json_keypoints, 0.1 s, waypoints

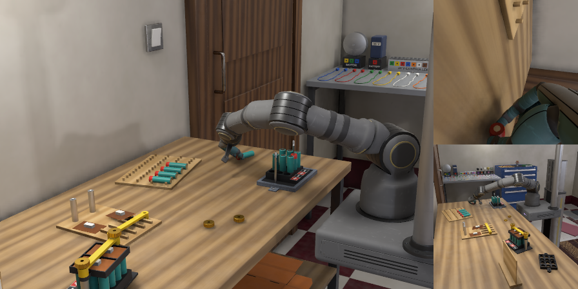R 568 -163 14, -24 -65 -72, 94 -35 0, 6, tips 13 24 104, 14 50 106, 5 36 59. Base. Camera -227 1263 573, 50 -81 -30, -86 -52 -3
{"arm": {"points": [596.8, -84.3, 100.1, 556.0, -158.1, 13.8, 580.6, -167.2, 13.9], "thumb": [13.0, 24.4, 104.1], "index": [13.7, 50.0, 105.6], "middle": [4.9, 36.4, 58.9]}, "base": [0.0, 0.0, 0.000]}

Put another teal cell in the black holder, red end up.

{"arm": {"points": [594.4, -92.0, 112.3, 559.0, -159.2, 18.9, 577.8, -166.1, 18.9], "thumb": [13.9, 35.7, 101.4], "index": [15.3, 38.8, 102.2], "middle": [4.9, 36.5, 57.0]}, "base": [0.4, -0.6, 0.000]}
